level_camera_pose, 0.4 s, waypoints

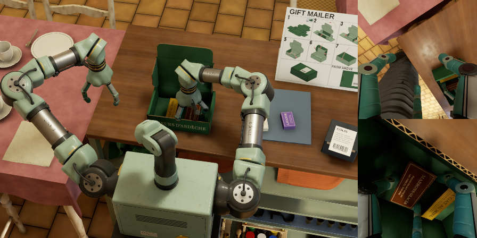R 1 1537 1219, 0 100 0, -98 0 19, 88, tips 0 -51 147, 45 26 147, -46 26 147. L -306 1381 1192, 1 100 0, 17 0 98, 99, tips 0 58 147, 50 -29 147, -50 -29 147. Base. Camera 1555, -2 79 61, 100 3 0
R500884555500600500402500519088t500500500i500500500m500500500 L423845548501600500517500598099t500500500i500500500m500500500 B500500500

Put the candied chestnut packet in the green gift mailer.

R500872555500600500402500518086i499500500m502499500 L424845548501600500517500599100t500499500m500501500
